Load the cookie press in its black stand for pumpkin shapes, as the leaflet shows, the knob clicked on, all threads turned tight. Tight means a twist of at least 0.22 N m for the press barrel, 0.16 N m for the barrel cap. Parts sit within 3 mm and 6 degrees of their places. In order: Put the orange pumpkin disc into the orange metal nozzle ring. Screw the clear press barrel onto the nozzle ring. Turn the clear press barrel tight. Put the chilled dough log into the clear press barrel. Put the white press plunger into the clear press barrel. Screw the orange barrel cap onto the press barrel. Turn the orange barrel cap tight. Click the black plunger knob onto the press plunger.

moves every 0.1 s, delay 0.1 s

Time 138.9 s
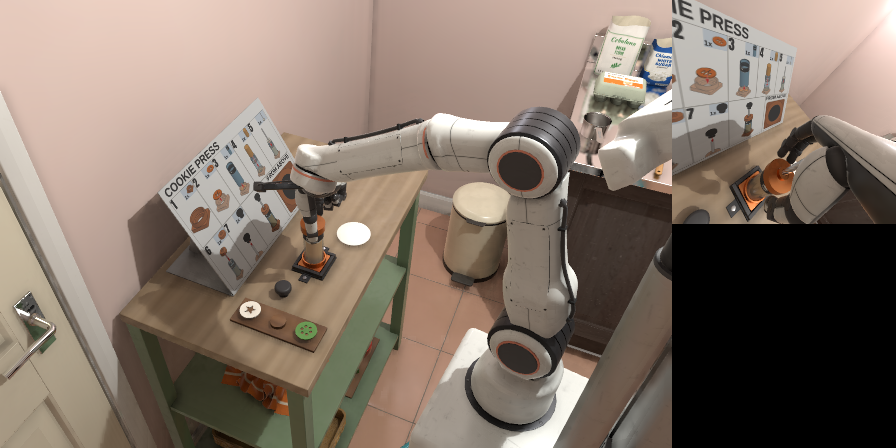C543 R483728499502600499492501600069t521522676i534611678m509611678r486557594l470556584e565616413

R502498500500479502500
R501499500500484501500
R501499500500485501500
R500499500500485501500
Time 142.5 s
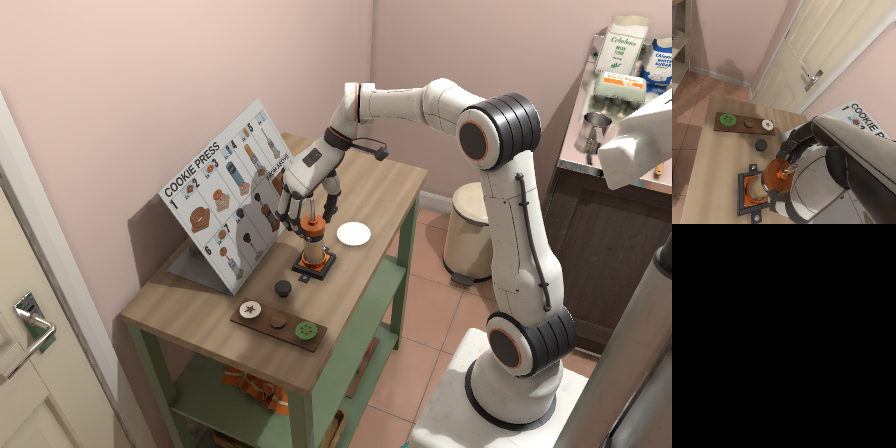C543 R483728499501600499413501450049t521532676i534602678m509602677r486557585l470557577e559623436

R502500498502540501500t503521496m500489498r500501497l500501497
R502500498502536501500i498489498r499502498l500501498
R501500498502531500500t502519496m500490498
R501500498502525500500t502518496i498490498r499502499
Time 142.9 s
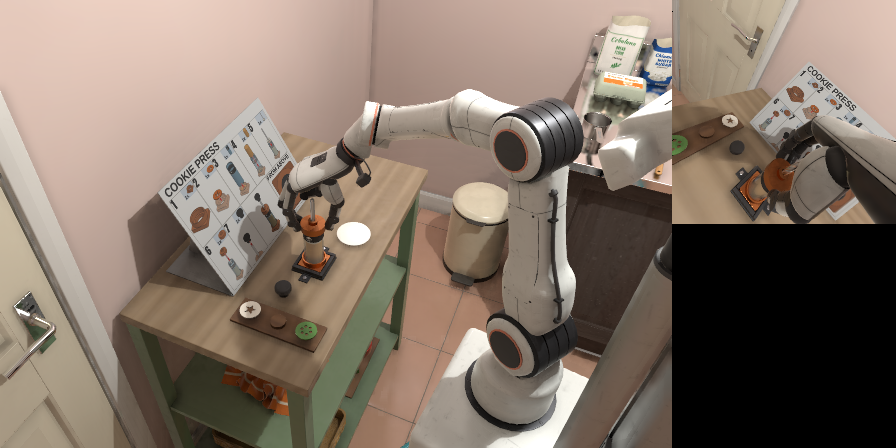C543 R483728499500600498402501519049t521531676i534602678m509602678r486559580l469559572e567617421

R501500499501520500500t502517496i499491498m500491497r500502499
R502500499501519500500t502516497
R502500499501519499500t503518496i499490498
R501500499501517499500t503521496i498489498m499489498
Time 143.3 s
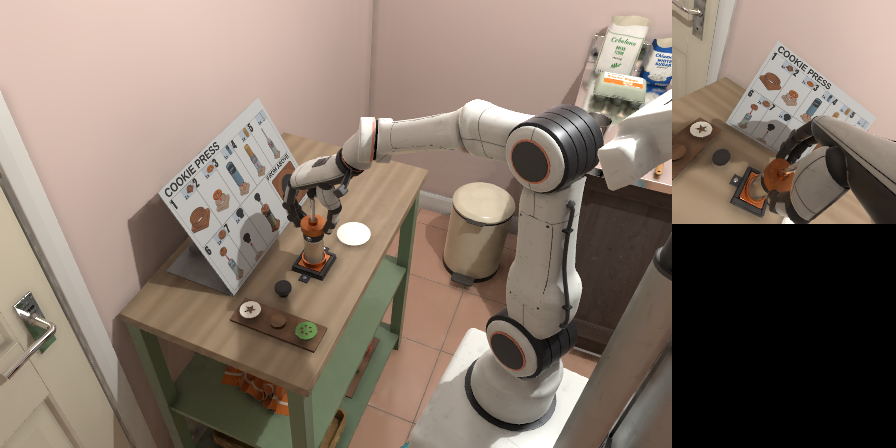C543 R483728499500600499414500551050t520531676i534602678m509602677r486561579l469559572e571615414

R500500499501516500500t504522495m499489497
R501500499501515500500
R501500499501515499500t505521496
R501500500500515499500t506521496
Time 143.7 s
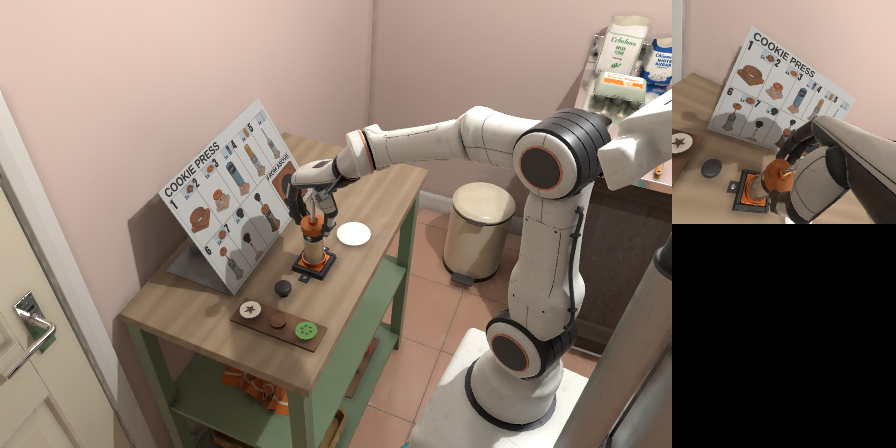C543 R483728499499600500429500571049t519531676i534602678m509602678r486561579l469559572e572615411

R501500500500514500500
R501500500500509500500
Rt507520496i498490498
hold
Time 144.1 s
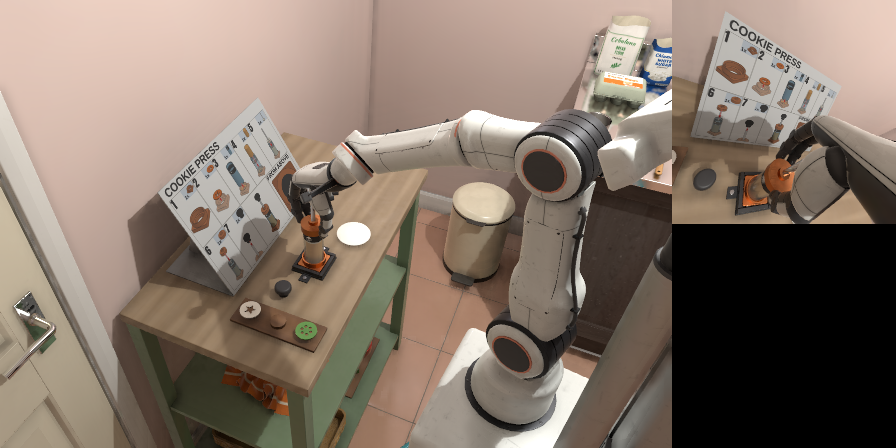C543 R483728498500600500442500582049t518531676i534601678m509602678r486561579l469559572e572615410

Rt508519496m499490497
Rt506514498i499493499m500492498
Rt502505500i500498500m500497500
Rt500499500i500501500m500501500
Rt500499500m500501500
Rt500499500i499502500m500502500
Rt500498500i500502500m500502500
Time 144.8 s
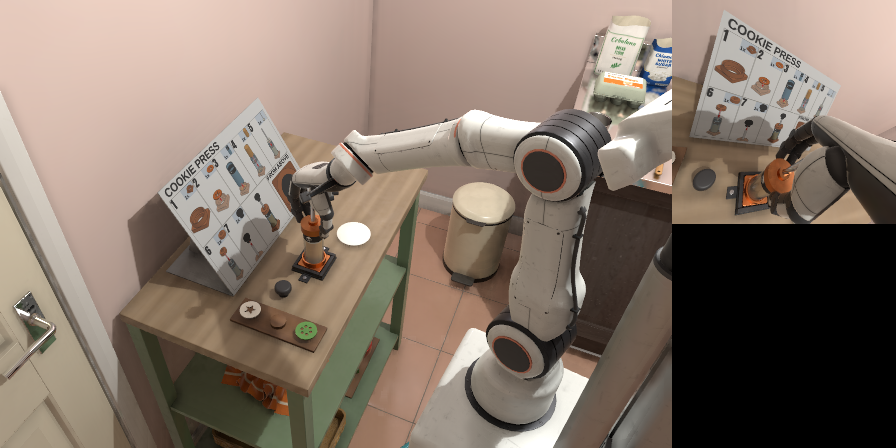C543 R483728499500600500443500582053t518529676i535603678m509603678r486561579l469559572e572615410

Rt501494500i500506500m500505500r500499502l500499502
R501499500t502490500i499511500m500509500
Rt503492500i499508500r500497508l501497507
Rt502496500r500498506l501499504
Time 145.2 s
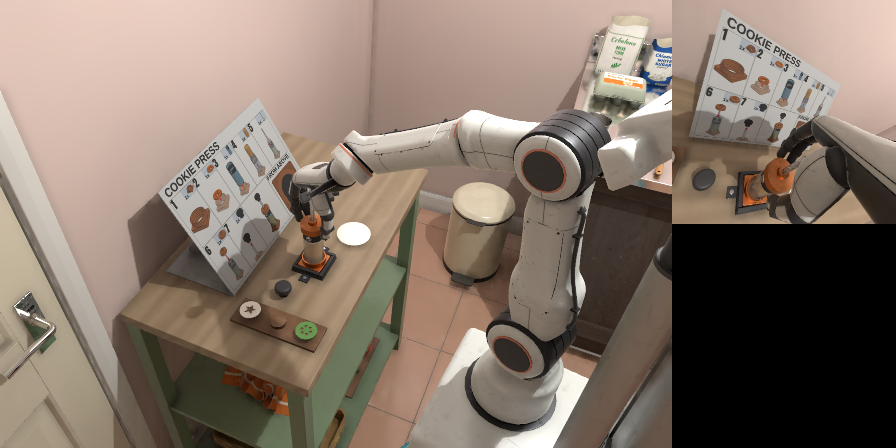C543 R483728499500600500443500582066t519523676i534610678m509610678r486560581l468559574e572615410

Rl501498507
Ri500499500r500500503l501499506
R501498500
R501491500r500500503
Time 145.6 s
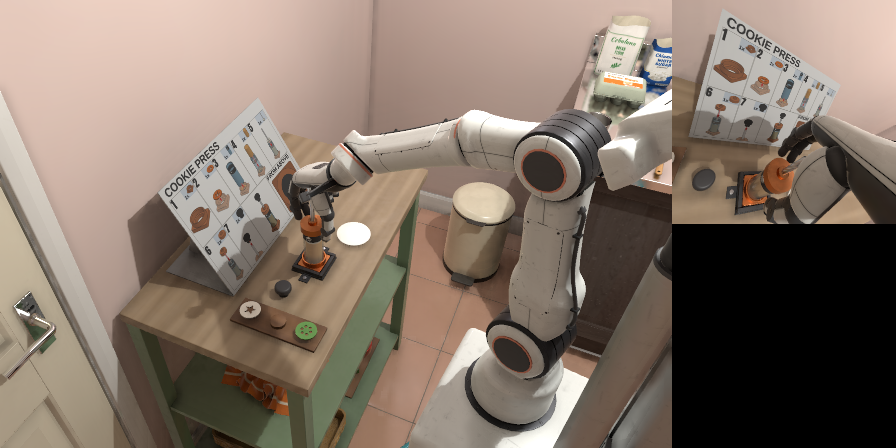C543 R483728499500600500443500582074t521519676i534614678m509614678r486558588l469556582e572615410

R500482499500499500500r500500503l500500501
R498470496500494500500t501500500r500500503
R494464491500488500500r500500503
R489471484500481500500
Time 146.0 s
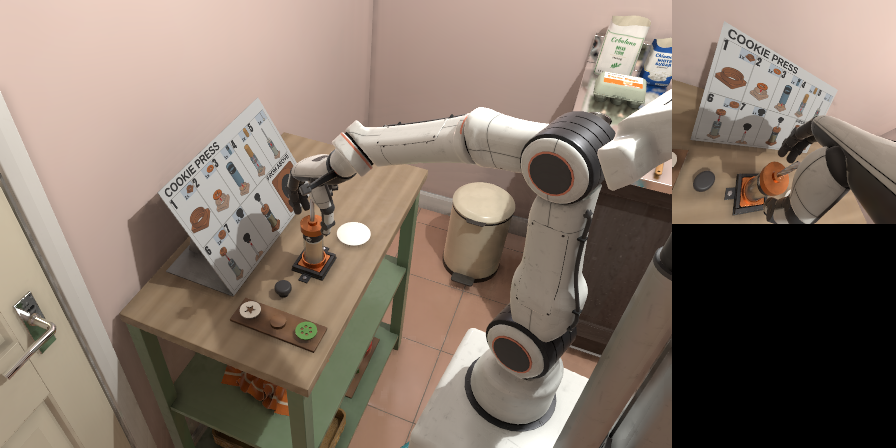C543 R483721498500600500440500580073t521519676i534613678m509614678r486558592l469556584e574615408

R485484479500476500500t500501500i500499500m500498500
R482497475499473500500t500507500i500493500m500493500
R480508473499473500500t500512500i500489500m500489500
R480521473499473501500t500510499i500495499m500496499r500500499l501500499
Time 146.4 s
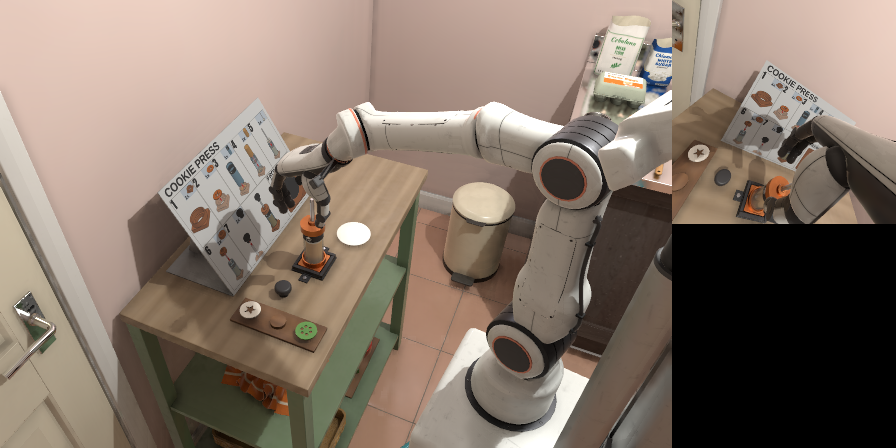C543 R478713491501600501420500560072t521520677i534612678m509612678r486558594l469556584e576614406

R481532474498473501500t500499500i500498500m500498500r500499500l501500500
R484540478498476501500t500501500i500498500m500498500
R488544483498482501500t501509499i499494499m500494499r500500499l500500499
R493543489499487501500t502525495i499487497m499488496r500500496l500500497
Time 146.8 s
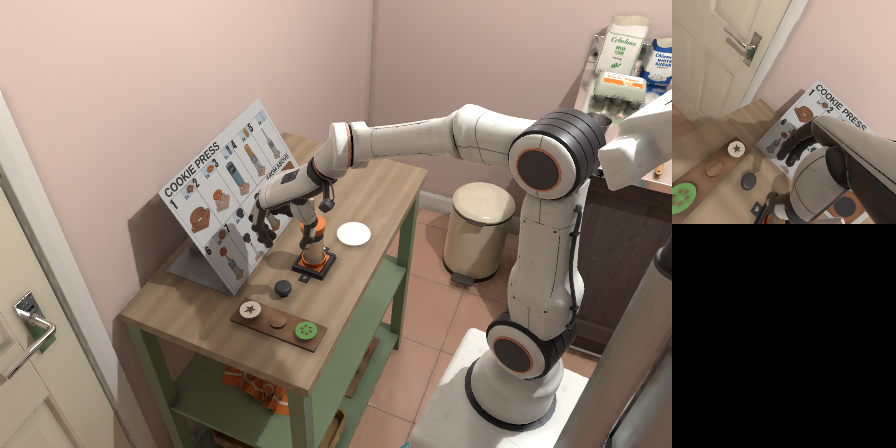C543 R468725479502600501402501520056t521528676i534604678m509604678r486557594l470555584e569615413

R496538494499491502500t499500500i500499500m500499500r500500501l500500501
R499530496499495502500t499491502i501505502m500504502
R501522498499497501500i501507502
R502512500
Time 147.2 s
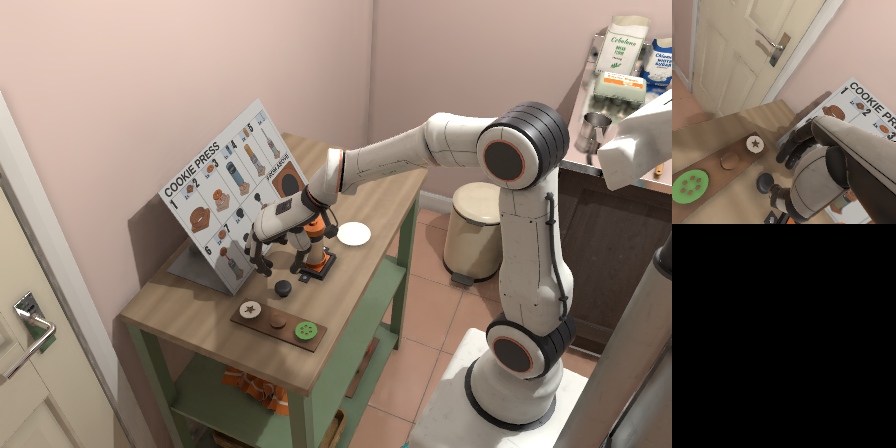C543 R466740475501600500400501506038t522539675i533598677m509598677r486557593l470555584e561618420

R501504500
hold
hold
R501500500
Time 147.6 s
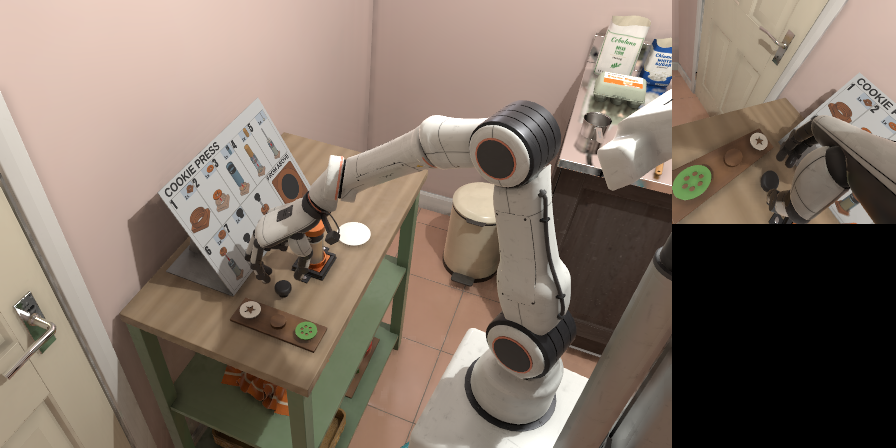C543 R466745475500600500400500504050t521531677i534602678m509602678r486557594l470555585e559619422

R501507500
R501514500
R501520500
R500521500t500504500i500496500m500497500
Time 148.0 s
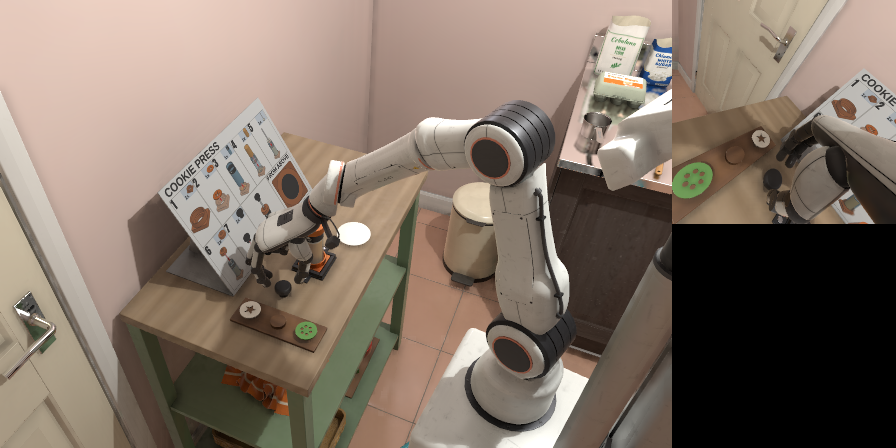C543 R466748475500600500400500504050t521531677i534602678m509602678r486557594l470555585e558619423

R501518500t500509500i500490500m500491500
R501511499t500504499i500497499m500498499r500500499
R501504500t501515497i499493498m500493498r500501497l501500498
R501500500t500503500i500495500m500496500r499500500l501500500
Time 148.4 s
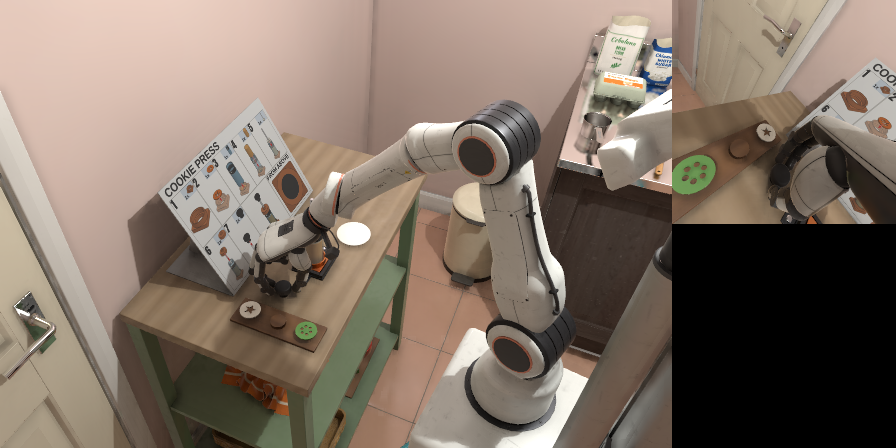C543 R466756475501600500400501504037t522538676i534595678m509596678r486557594l470555585e554621427

Rt500495501i500502501m500497501r500500501
Rt501508498i499497499m500497499r500500499l500500499
Rt502525493i498491497m500492496r500500496l500500496
Rt502528492i499488497m500491496r500500496l501500496
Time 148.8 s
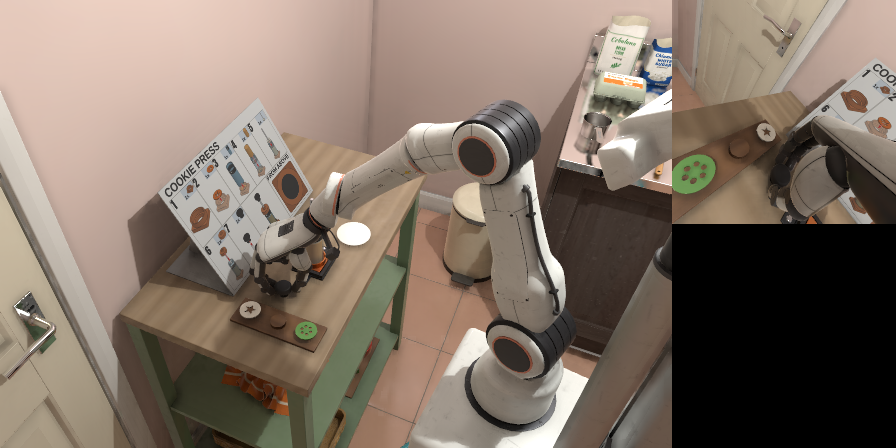C543 R466756475500600500400500504035t522538676i533595678m509593678r486557593l470555584e554621427

Rt502521493i499490497r500500496l501501496
Rt502523493i499487497m499488496r500500496l501501496
Ri498487497r500501496
R500499500r500501496l500501497
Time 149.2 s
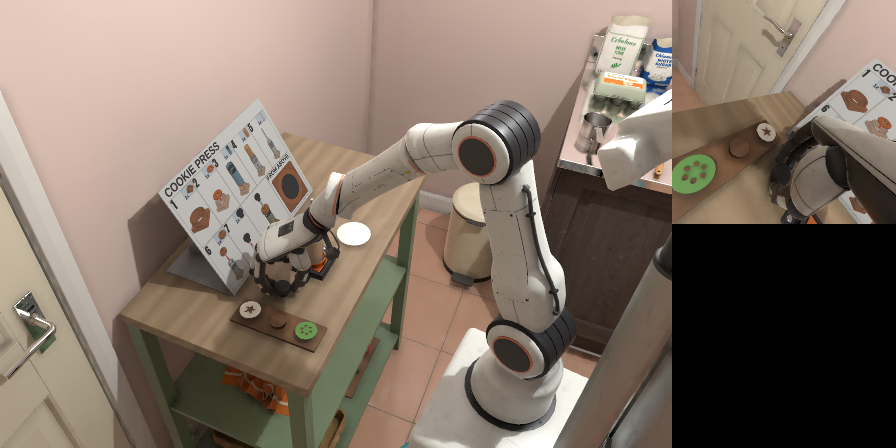C543 R466756475500600500400500504031t522542676i534594678m509594677r486557587l470557578e554621427

Rt502524493r500501496l500501497
hold
Rt502526492i498486496m500488495r499501497l500501497
Rm500487495
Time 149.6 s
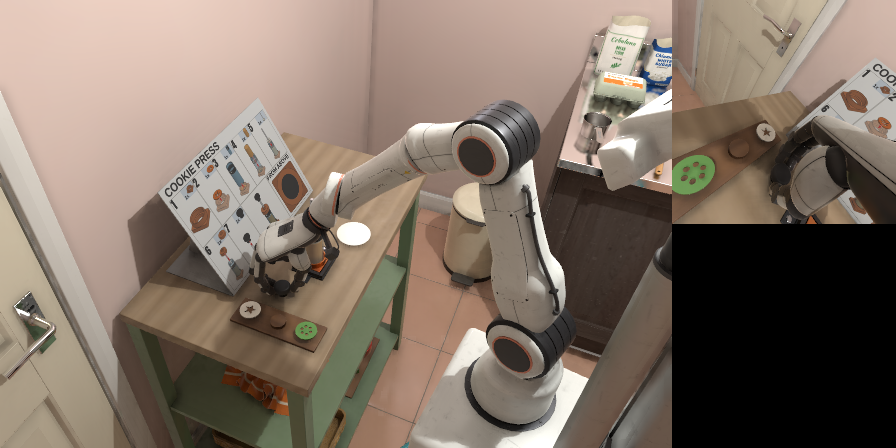C543 R466756475500600500400500504031t522542676i533594678m508593677r486558582l470558575e554621427

R501495499r499502498l500501498
R501488499t502527491l500501499
R501476500
R501463502t502528491i498485496m500486495r500502499
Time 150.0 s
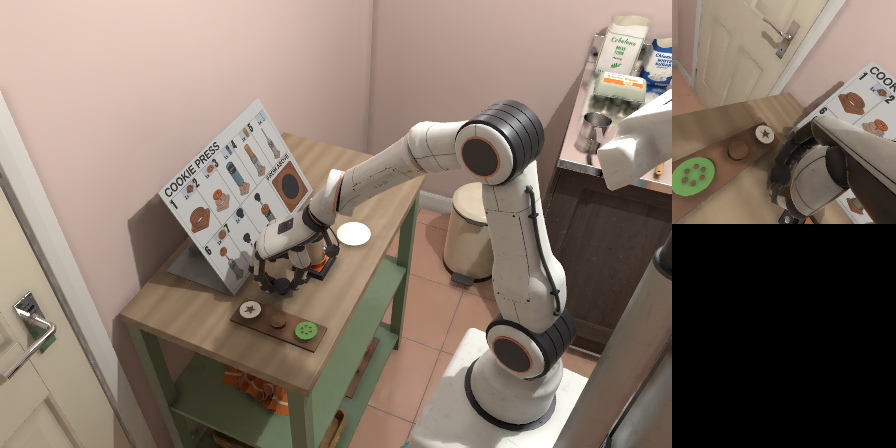C543 R466753475500600500400500504031t522542676i533594678m509593677r486560580l469559572e555621426

R503454503500501500500t503531489i498484495m499485494
R505448505
R508445508
R510446512m500485494
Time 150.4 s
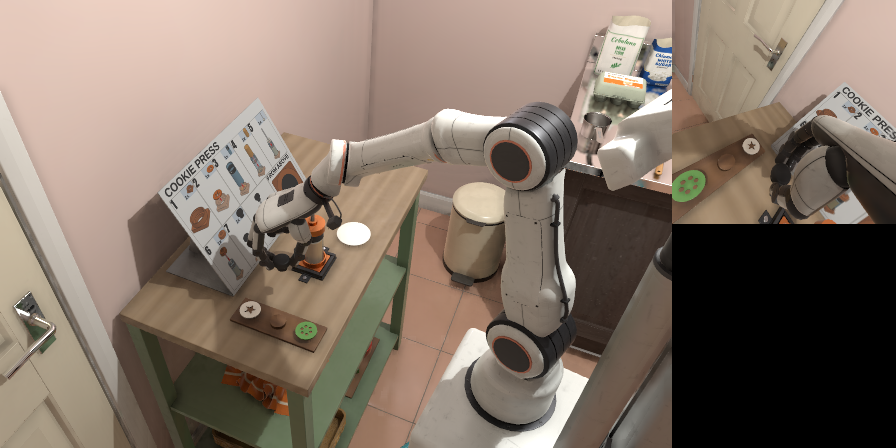C543 R467732477499600500400499505030t522542676i534593678m508593677r486561579l469559572e563617418

R512448516500501499500
R514449519t503530490
R517452522
R519455526499501499500t503528491i498485496m500486495
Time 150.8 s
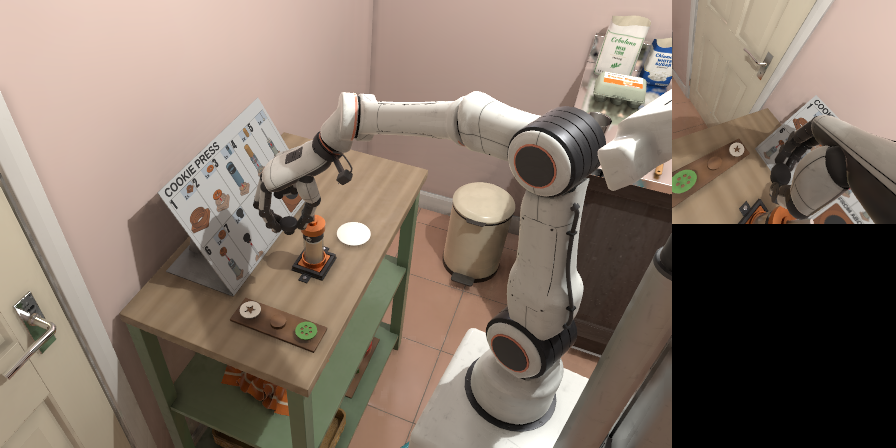C543 R471713483499600501400499506030t522542676i534593678m509593677r486561579l469559572e570615413

R520462528
R520470527500501499500
R517481522500502499500t502526492i498486496m499487495
R513491516i498487496
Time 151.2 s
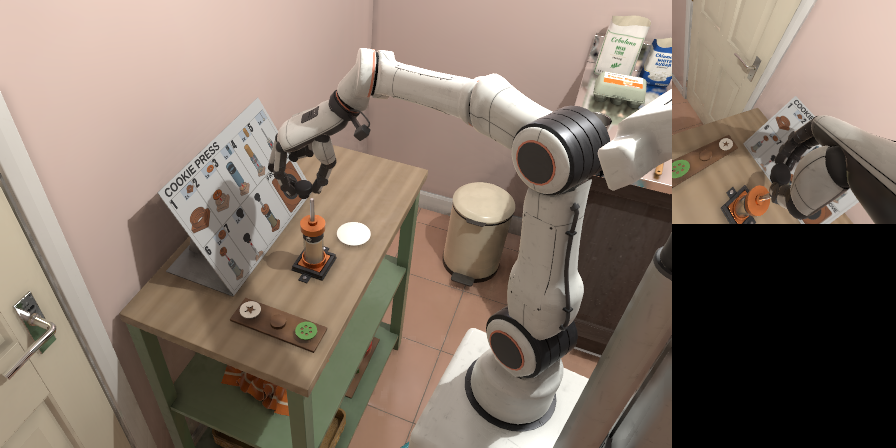C543 R480695496499600501400499507030t522542676i534593678m509593677r486561579l469559572e572615413

R508498510t503525492
hold
R501499501
hold
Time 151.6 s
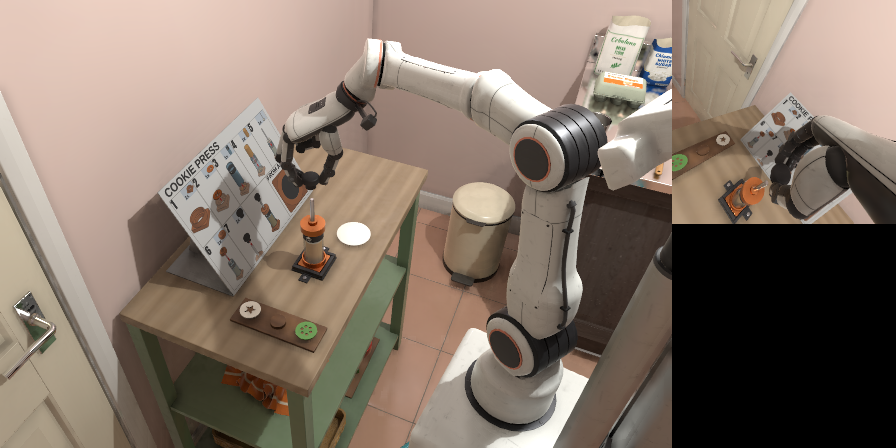C543 R483694499500600500400500508030t522542676i534593678m509593677r486561579l469559572e572615415

Rt502527491
R501502499
R501508499
R502512499499500500500
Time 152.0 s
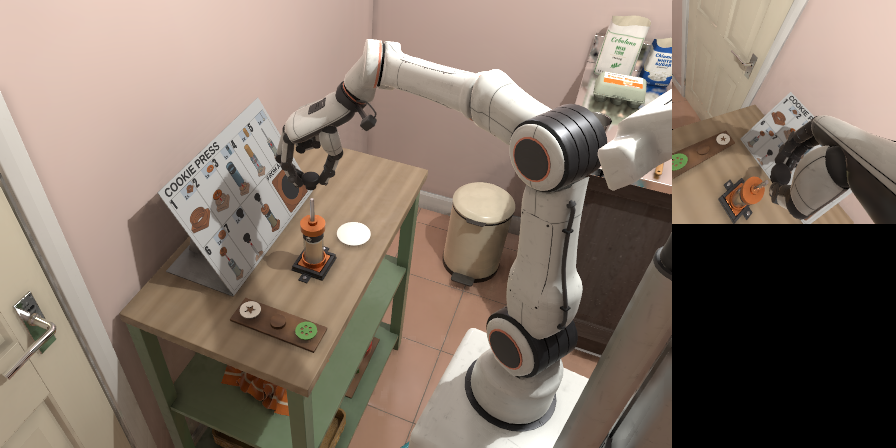C543 R483695499500600500400500508030t522542676i534593678m509593677r486561579l469559572e571615415

R502515499
R502515500
R501513500
R501511499
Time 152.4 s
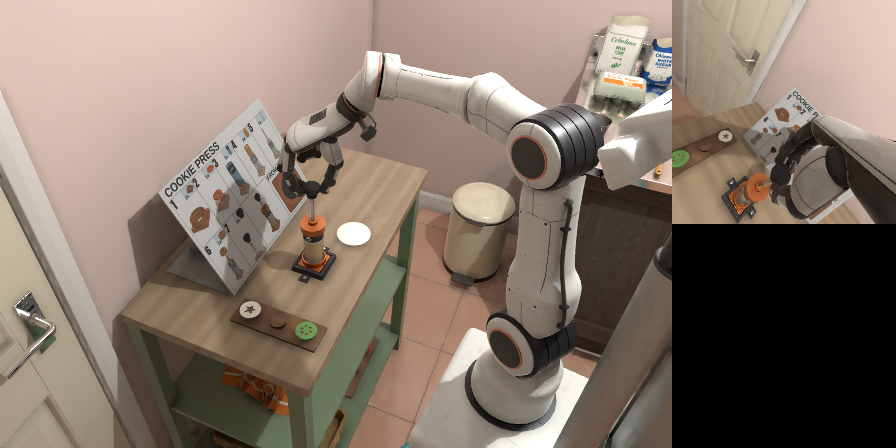C543 R483702499500600499400500508030t522542676i534593678m509593677r486561579l469559572e571616416

R501509499
R501505499
R501502499
hold
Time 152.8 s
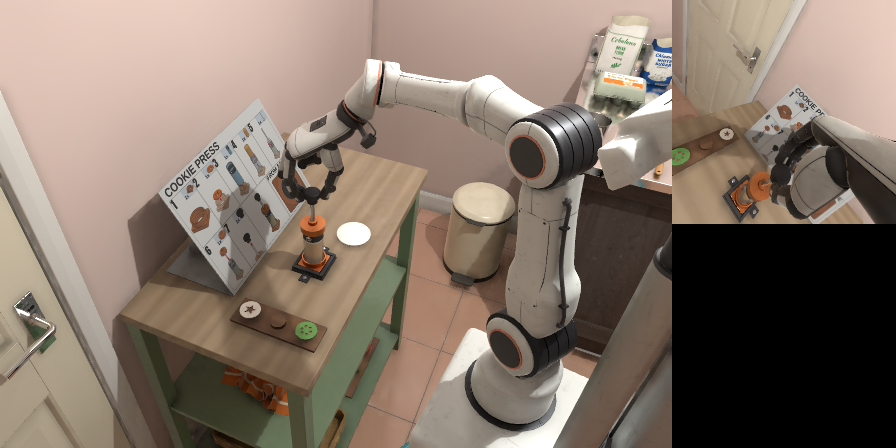C543 R483705499500600499400500508030t522542676i534593678m509593677r486561579l469559572e570616417

hold
R500510500
R500517500
R501506499
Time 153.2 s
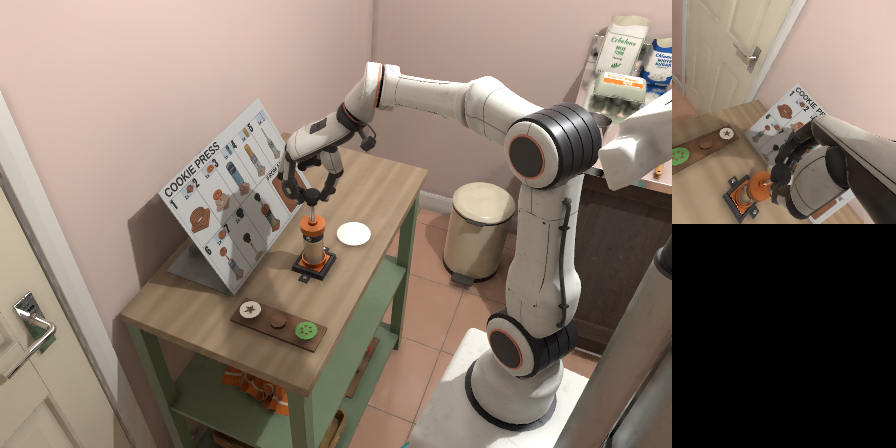C543 R483707499500600500400500508030t521542676i534593678m509593677r486561579l469559572e570616417

R502495499t503531489i498484495m500485494
R501491500t503533488m500484494
R501489500i497483495
R501490499m499484494
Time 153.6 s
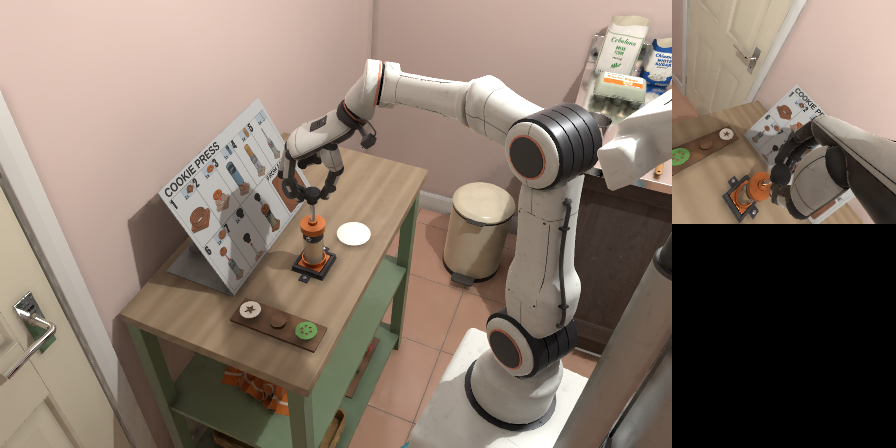C543 R483704499500600500400500508030t522542676i534593677m509593677r486561579l469559572e570616417

R500492499t503533489i497484495
R500493500t503531489m499485494
R501494500t503530490i498485496
Rt503529491m500486495
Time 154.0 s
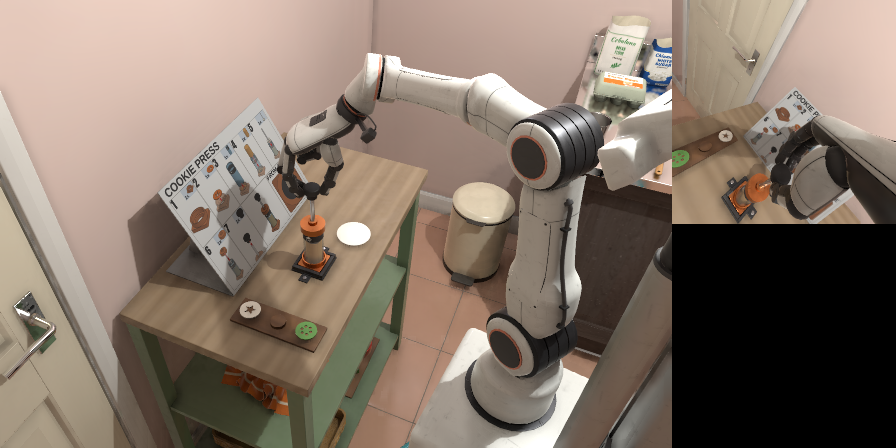C543 R483702499500600499400500508030t522542676i533593678m508593677r486561579l469559572e571616416

Rt503528491i498486496m500487495
Rt503527491
Rt502526491i498487496
R501500499t502525492m499488495
R501505499t502526492m499487495
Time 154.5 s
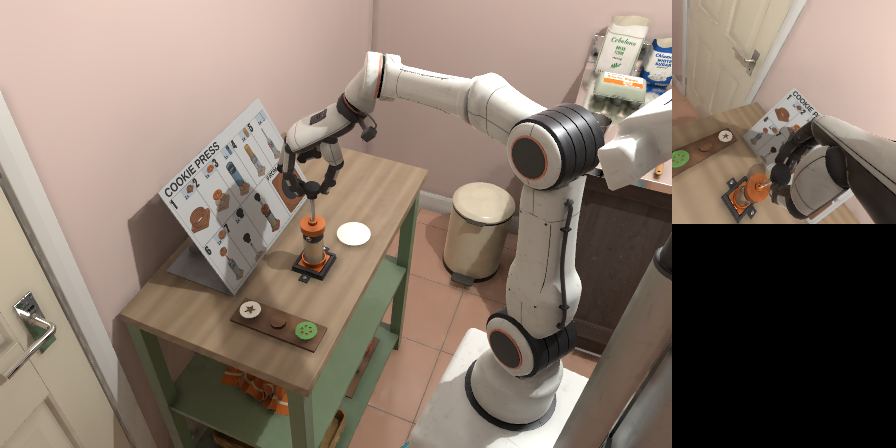C543 R483701499500600499400500508030t522542676i533593678m509593677r486561579l469559572e571616416

R501509500t502527491i498486496
R500511500
R500510500t502521494i499489498m500490497
R501506499t501507498i500496499m500497499
